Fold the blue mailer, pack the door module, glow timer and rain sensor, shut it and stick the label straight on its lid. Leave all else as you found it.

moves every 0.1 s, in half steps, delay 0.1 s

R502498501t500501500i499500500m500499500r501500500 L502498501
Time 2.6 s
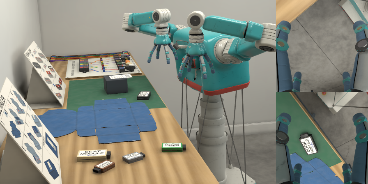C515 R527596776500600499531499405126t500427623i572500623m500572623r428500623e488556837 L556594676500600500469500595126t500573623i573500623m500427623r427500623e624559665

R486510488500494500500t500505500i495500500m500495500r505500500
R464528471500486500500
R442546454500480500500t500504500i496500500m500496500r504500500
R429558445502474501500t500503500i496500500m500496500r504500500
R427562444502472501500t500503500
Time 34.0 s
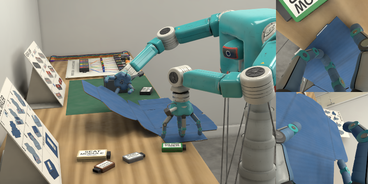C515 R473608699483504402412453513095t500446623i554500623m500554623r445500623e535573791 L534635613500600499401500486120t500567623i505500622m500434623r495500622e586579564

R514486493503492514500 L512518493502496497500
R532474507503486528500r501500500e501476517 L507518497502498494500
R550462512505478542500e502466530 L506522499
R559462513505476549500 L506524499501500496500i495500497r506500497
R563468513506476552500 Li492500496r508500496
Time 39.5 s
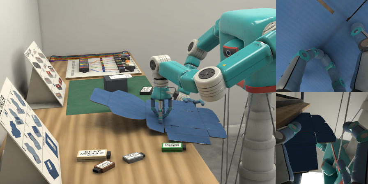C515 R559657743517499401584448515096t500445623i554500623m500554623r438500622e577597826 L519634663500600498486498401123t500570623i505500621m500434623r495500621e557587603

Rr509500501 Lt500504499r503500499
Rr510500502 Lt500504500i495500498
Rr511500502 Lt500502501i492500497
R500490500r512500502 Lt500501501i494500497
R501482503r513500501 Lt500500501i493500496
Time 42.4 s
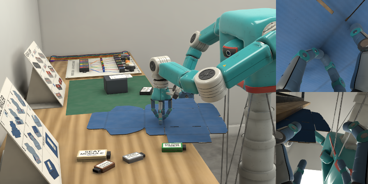C515 R559648764517500401584447515096t500445623i554500623m500554623r446500623e581585835 L519634663500600499486499401121t500568623i505500621m500434623r495500622e557587603

R500458500 L500484500
R498418499501502498500 L497472498502500501500
R488398489509508487500e508406532 L483468486509496501500
R478392476517518471500e507394526 L467474471520494499500
R462396460527530453500 L448480458529492500500
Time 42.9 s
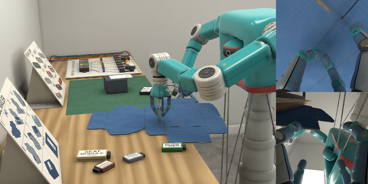C515 R558634763515502401582443511096t500445623i554500623m500554623r446500623e583573840 L517630662500600502487501401121t500568623i505500621m500434623r495500622e557585601

R449406447536540440500 L439482452535490502500
R441426441537540441500 L442484454535490502500
R436444441536534447500 L447488457531490501500
R436466445533528457500 L459492468523492501500
R436488448529522471500 L478494483513496502500
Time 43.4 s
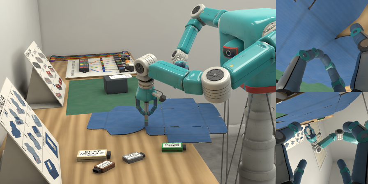C515 R541612748491534407539415465096t500445623i554500623m500554623r446500623e581547841 L501626650498595532496532405121t500568623i505500621m500434623r495500622e561585593

R435498449524520478500 L489494491506498502500
R434500448523518480500e416478456 L492496494504498501500
R435500447523516480500e405462437
R435502447525516481500e402446420
R435502449526516479500
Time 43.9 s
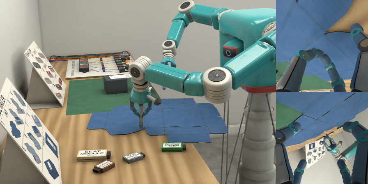C515 R526613736486555418516419443096t500445623i554500623m500554623r446500623e563543831 L498625649497593538498537407121t500568623i505500621m500434623r495500622e561585592

R432504443528516480500
R425512428533518479500
R426522417535516480500
R435528413534514482500
R447532417531512487500e461488335
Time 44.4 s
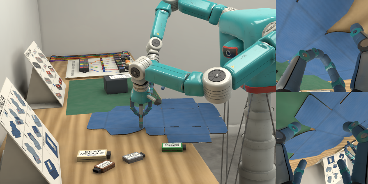C515 R506617719488578439492438422096t500445623i554500623m500554623r446500623e539524795 L498625649497593537498537407121t500568623i505500621m500434623r495500622e561585592

R458528426527510489500
R471522447520508492500
R486510474
R499500494
R503496502
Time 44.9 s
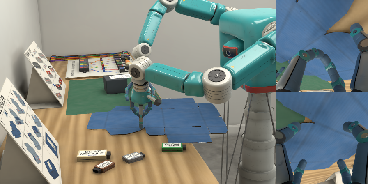C515 R496624703492590457480456412096t500445623i554500623m500554623r446500623e533524763 L498626648497593537498537407121t500568623i505500621m500434623r495500622e562585592

hold
hold
hold
R503496502
hold
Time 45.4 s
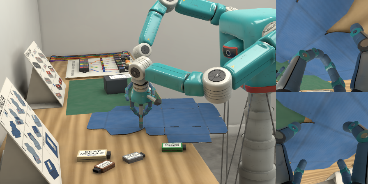C515 R496624703492590457480456412096t500445623i554500623m500554623r446500623e533524764 L498625649497593537498537407121t500568623i505500621m500434623r495500622e562585592

hold
hold
R503506499 L502506504
R503516499 L503516507
R501522498 L502522508
R502522497 L502520508
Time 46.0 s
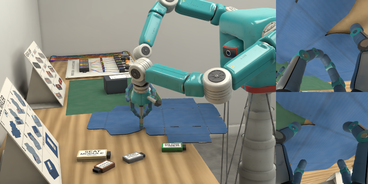C515 R496626703492590457480456412096t500445623i554500623m500554623r446500623e533525763 L498627649497593537498537407121t500568623i505500621m500434623r495500622e562586593

R502516497 L503516507
R504508498 L505510503
R503502499
L503500499t500501499
Lt500505498
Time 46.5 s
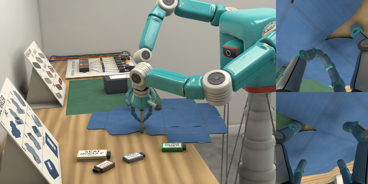C515 R496630702492590457480456412096t500446623i554500623m500554623r446500623e532528762 L498631651497593537498537407121t500568623i505500621m500434623r495500622e562588594

Lt500509497
R503498499 L502500501t500508498
R506498492 L504500508t500506499
R508498484 L507500514t500504499
R508498481 L509500523t500501500
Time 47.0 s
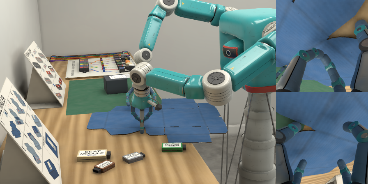C515 R497630701492590457480456412095t500446623i554500623m500554623r446500623e532528762 L498631652497593537498537407126t500576621i505500621m500434623r495500622e562588594

R502498482 L506500523501498498500t500495502
R486498488498496499500 L494500520503496499500t500488504
R468498493498492499500 L479500513502492501500t500483505
R453500498500492500500 L468500508502490501500t500481504
R448500499499490502500t500499500 L465500505503490499500t500485503
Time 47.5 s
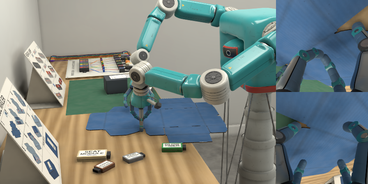C515 R492630698494590457483456412096t500445623i554500623m500554623r446500623e531533760 L495631656495593536502536407118t500565624i505500621m500434623r495500622e559587599

R448500499499490502500 L464500503503490499500t500494501
R450500500500490500500 L463498504502492501500t500507499
R457500500500492500500 L469498503502492501500t500513497
R464500500499492502500 L474498502502492501500t500516495
R474500499499494502500 L483500501t500518493
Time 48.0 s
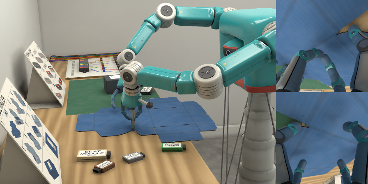C515 R480630698498590457490457410096t500445623i554500623m500554623r446500623e529541758 L487631657493593536509537408120t500567624i505500621m500434623r495500622e556585604

R481500499499496502500 L488500499500496500500t500516492
L494500498t500512494
L498498499502500501500t500501500
Lt500489506
Lt500476511
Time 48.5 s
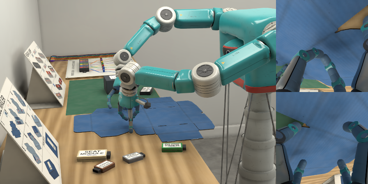C515 R477630698498590457492457410095t500446623i554500623m500554623r446500623e529546757 L485632657492593536511537408126t500584617i505500621m500434623r495500622e555584606

R500496500 L502496501t500470510
R502482504t500499501 L506482499t500467507
R502466511498502499500 L509468497500504500500
R501458532488516492500 L524464499496520502500t500499499
R499460555478532486500t500501500 L540474508491542506500t500515496
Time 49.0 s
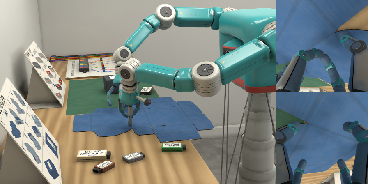C515 R477626700498589455490455411096t500445624i554500623m500554623r446500623e529543759 L486627656493593536508536407099t500546628i505500621m500434623r495500622e555582605

R495470579468546479500 L555490515486564510500t500519496
R492478591463556473500 L566500520482578512500t500514497
R493480594460560471500t500500499 L571506523479584513500e504506493
R493478587457560471500 L571506523479584513500
R490482561454558472500 L569504522481584511500
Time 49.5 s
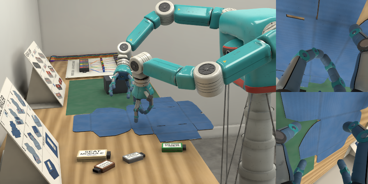C515 R475619721489572431442439445095t500446623i554500623m500554623r446500623e532541787 L502627660502597522446520418119t500567624i505500621m500434623r495500622e556582601

R485484533450554471500 L569504522481584511500
R484486513447552472500 L571506523481584511500
R486486503444550472500 L569508522481580511500
R492492494441544473500 L563516521486558507500
R495498489438540473500 L551526517492534504500
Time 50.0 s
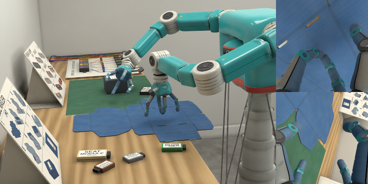C515 R470614727466539414415449510096t500445623i554500623m500554623r446500623e539555807 L521629665501600502403502476120t500567624i505500621m500434623r495500622e555580600

R498502484441534477500 L536532514497516501500
R503502485449526483500 L522530510
R504500491470514492500 L511522505
R502498497488506497500 L504516501499500502500
L503504499497500508500t500501499
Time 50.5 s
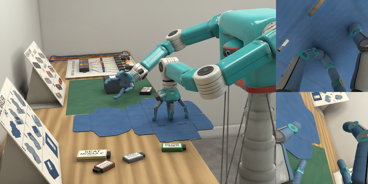C515 R469614724450509414415476547096t500445623i554500623m500554623r446500623e548579812 L528637668500600500401500487120t500567624i505500621m500434623r495500622e557584601

L506502499496498517500t500506498
L506500499496498524500t500510497m500501501
L506500499497500527500
L506500499497500527500t500499500m500502502
R501498498 L503500499497498522500t500494502m500503502
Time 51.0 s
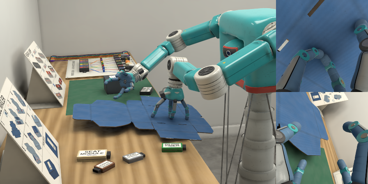C515 R469614724450509414415476547096t500445623i554500623m500554623r446500623e548579812 L528636668483599498402483487126t500576621i505500621m500433623r495500621e557584600

L501502498498498513500t500493502
Lt500495502
Lt500497501m500504500
L498504499499500502500t500499501m500503500
Lt500502500m500501499
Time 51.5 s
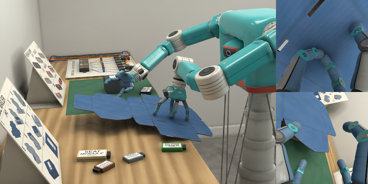C515 R469614724450509414415476547096t500445623i554500623m500554623r446500623e548580811 L529636668476597497404476487123t500570623i505500621m500433623r495500621e558585599

R501498496499498502500 Lt500504499m500503499
R498500474497492501500 Lt500505498
R495502446496482502500 Lt500501499m500504500
R492504425496476502500 L499504497500498500500t500496501m500505503
R492504432496478502500 L499504497499498497500t500494501m500507504
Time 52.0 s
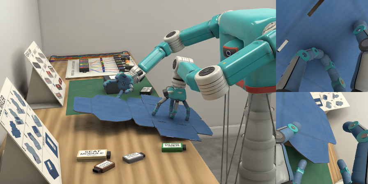C515 R469615714460506409410476537096t500445623i554500623m500554623r446500623e542579802 L529636668476597497404476487126t500573622i505500621m500433621r495500621e558585599

R496500466 Lt500495501r503500498
R500498493 L498504499499500502500m500507504r504500498
Lt500501500r503500498
Lt500504500m500507503
R500498500 L500498500500500500500m500507502
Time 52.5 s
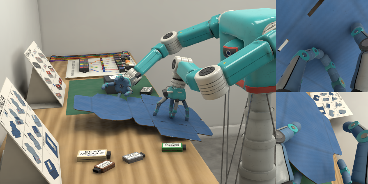C515 R468616709464505407409476533096t500445623i554500623m500554623r446500623e540580797 L529636668478597497403477487122t500570623i505500621m500434624r495500621e558585599

Lm500505500
Lt500502500m500500498
Lt500497500m500495496
Lt500495501m500495496
Lm500496497r503500499
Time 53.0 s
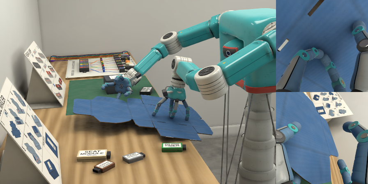C515 R468616709464505407409476533096t500445623i554500623m500554623r446500623e540580797 L529636668478598497403478488125t500571623i505500621m500433622r495500621e557584599

Lm500498499
Lt500499500m500502502
Lm500506504
R500498493500496500500 L501502498m500506504r503500498
R499498483499494502500 L498506496m500507504
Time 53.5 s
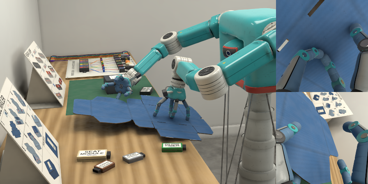C515 R468616709465505407409476533096t500445623i554500623m500554623r445500623e540580797 L529636668478597497403478487123t500568623i505500621m500431622r495500622e557584599

R498500470497490501500 L495510497501498488500m500508504
R498498463498486503500 L493516496502498475500t500504499m500510504
R510484471502484516500 L492522497502498468500t500507498m500512503
R524464485507484529500 L495526497503500471500t500510497i496500498m500510502
R538452497509480540500r501500501 L498526496502502479500t500510497i493500497m500506501
